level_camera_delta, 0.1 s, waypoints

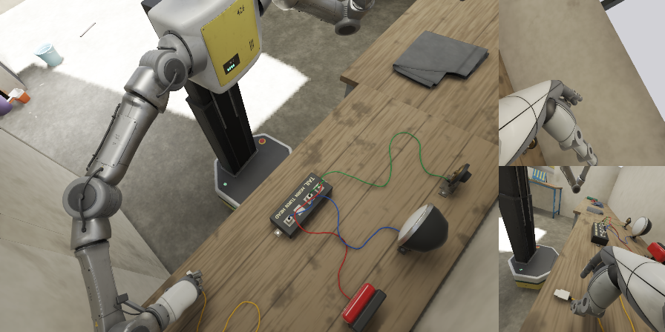R -322 804 81, -17 95 27, 81 -2 58, 32, tips 13 18 134, 16 84 135, 7 47 80, -11 43 71. L 366 381 640, 1 -16 -99, -99 -12 1, 104, tips 9 10 133, 25 -112 135, 6 -113 135, -11 -113 131. Camera 1728, -15 86 49, 99 17 0

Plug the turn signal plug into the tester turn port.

R485515485504501506499t501500500m500500500r500500500 L501500501500500500500
